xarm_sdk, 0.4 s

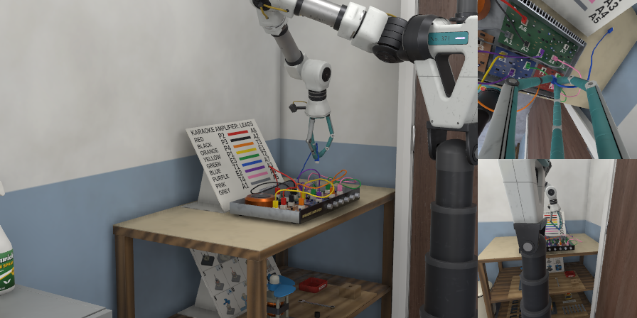R -64 -577 1009, -23 -19 -95, -94 -21 27, 5, tips 0 -18 199, 5 1 200, -3 1 200. Base. Camera 1673 1065 1345, -64 -76 -15, -76 64 0
arm.set_servo_cartesian([-63.9, -576.6, 1008.9, 164.2, -7.2, -75.2])
arm.set_gripper_position(22)
arm.move_thumb(0.0, -17.8, 199.2)
arm.move_index(5.2, 1.1, 200.0)
arm.move_middle(-2.7, 1.0, 200.1)
base.move(0.0, 0.0, 0.0)

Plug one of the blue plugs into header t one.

arm.set_servo_cartesian([-65.6, -575.6, 1008.0, 164.2, -7.2, -75.2])
arm.set_gripper_position(54)
arm.move_thumb(0.0, -6.9, 196.2)
arm.move_index(-11.8, -6.8, 193.0)
arm.move_middle(13.2, -7.9, 192.2)
